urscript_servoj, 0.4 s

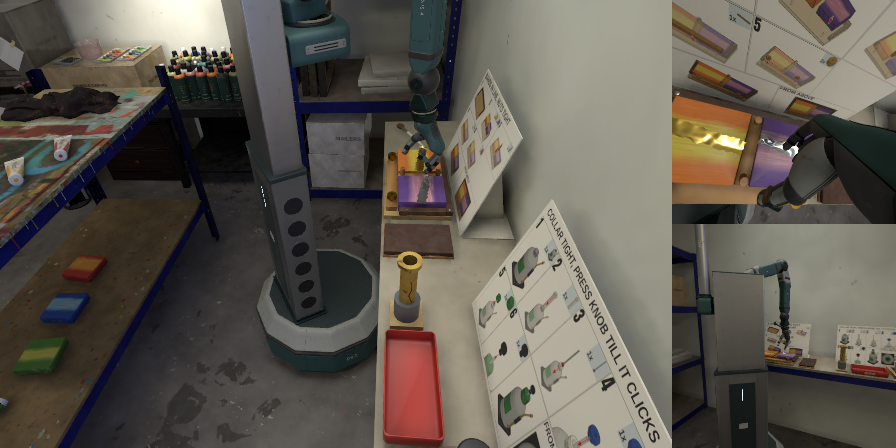R joints 61 58 122 -6 0, 235 -287 119, -25 45 -86, 42 -75 -51, 44, tips 15 6 125, 15 88 126, 6 44 74. Torso joints 898. Base. Camera -360 -1125 735, 29 72 -64, 91 -42 -6
servoj([1.0674, 1.0076, 2.1345, -0.1080, -0.0077])
rq_move(137)
set_thumb([0.015, 0.006, 0.125])
set_index([0.015, 0.088, 0.126])
set_middle([0.006, 0.044, 0.074])
set_torso([0.898])
set_base([0.000, 0.000, 0.0000])

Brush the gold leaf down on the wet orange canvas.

rq_move(67)
set_thumb([0.015, -0.012, 0.123])
set_index([0.016, 0.106, 0.124])
set_base([0.000, 0.000, -0.0001])
